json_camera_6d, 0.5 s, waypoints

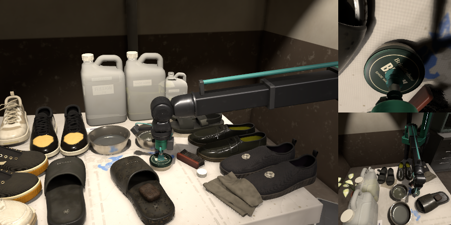R -28 165 968, -2 91 42, 7 -42 91, 0. Camera 573, 2 -91 -42
{"arm": {"position": [-0.028, 0.165, 0.968], "rotation": [-0.998, -0.048, 0.050, 0.066, -0.417, 0.906], "gripper": 0.000}}

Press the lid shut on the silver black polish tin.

{"arm": {"position": [-0.025, 0.145, 0.957], "rotation": [-1.000, -0.028, 0.011, 0.022, -0.419, 0.908], "gripper": 0.040}}
